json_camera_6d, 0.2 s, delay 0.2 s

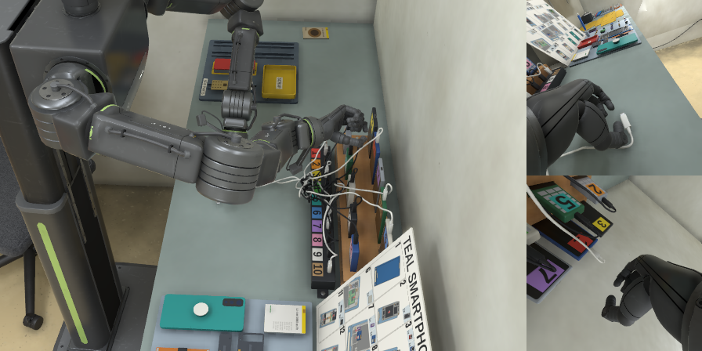R 222 -85 1321, 96 26 -6, 23 -69 69, 9, tips 14 24 90, 15 55 91, 5 36 63, -8 34 56, -18 33 50. L -103 32 1489, -33 73 59, -28 -68 68, 12, tips 14 -22 90, 14 -57 91, 6 -37 62, -8 -34 55, -18 -33 50. Base. Camera 1109, 0 -71 -71
{"right": {"position": [0.222, -0.085, 1.321], "rotation": [-0.143, 0.678, 0.721, 0.227, -0.687, 0.690], "gripper": 0.009, "thumb": [0.014, 0.024, 0.090], "index": [0.015, 0.055, 0.091], "middle": [0.005, 0.036, 0.063], "ring": [-0.008, 0.034, 0.056], "little": [-0.018, 0.033, 0.050]}, "left": {"position": [-0.103, 0.032, 1.489], "rotation": [-0.899, -0.058, -0.434, -0.283, -0.679, 0.677], "gripper": 0.012, "thumb": [0.014, -0.022, 0.090], "index": [0.014, -0.057, 0.091], "middle": [0.006, -0.037, 0.062], "ring": [-0.008, -0.034, 0.055], "little": [-0.018, -0.033, 0.050]}, "base": [0.000, 0.000, 0.000]}

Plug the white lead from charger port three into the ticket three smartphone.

{"right": {"position": [0.222, -0.085, 1.321], "rotation": [-0.143, 0.678, 0.721, 0.227, -0.687, 0.691], "gripper": 0.008, "thumb": [0.014, 0.024, 0.091], "index": [0.014, 0.054, 0.091], "middle": [0.005, 0.037, 0.062], "ring": [-0.008, 0.034, 0.055], "little": [-0.018, 0.033, 0.049]}, "left": {"position": [-0.096, 0.024, 1.500], "rotation": [-0.746, 0.125, -0.655, -0.596, -0.564, 0.571], "gripper": 0.012, "thumb": [0.014, -0.022, 0.090], "index": [0.014, -0.056, 0.091], "middle": [0.006, -0.037, 0.062], "ring": [-0.008, -0.034, 0.056], "little": [-0.018, -0.033, 0.050]}, "base": [0.000, 0.000, 0.000]}
